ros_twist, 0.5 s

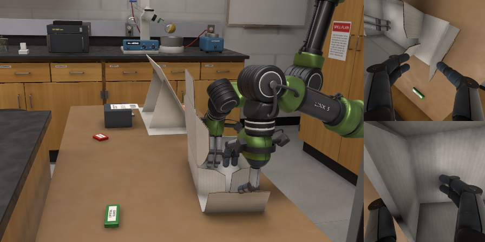R 469 -97 21, 5 -3 -100, 4 100 -3, 60, tips 0 -39 145, 12 37 146, -12 38 146. L 472 213 107, 13 -52 -84, -19 82 -54, 55, tips 0 34 145, 12 -38 147, -12 -37 147. Base. Camera 692 947 464, -12 -95 -29, -99 11 3

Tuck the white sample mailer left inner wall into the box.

right_twist: {linear: {x: 0.000, y: -0.001, z: 0.000}, angular: {x: 0.00, y: 0.00, z: 0.00}}
right_gripper: {position: 0.067}
right_thumb: {thumb_x: 0.000, thumb_y: 0.000, thumb_z: 0.000}
right_index: {index_x: 0.000, index_y: 0.003, index_z: 0.000}
right_middle: {middle_x: 0.000, middle_y: 0.000, middle_z: 0.000}
left_twist: {linear: {x: 0.003, y: 0.104, z: -0.041}, angular: {x: -0.07, y: -0.01, z: 0.00}}
left_gripper: {position: 0.058}
left_thumb: {thumb_x: 0.000, thumb_y: 0.013, thumb_z: 0.001}
left_index: {index_x: 0.000, index_y: 0.000, index_z: 0.000}
left_middle: {middle_x: 0.000, middle_y: 0.000, middle_z: 0.000}
cmd_vel: {linear: {x: 0.000, y: 0.000}, angular: {z: 0.000}}
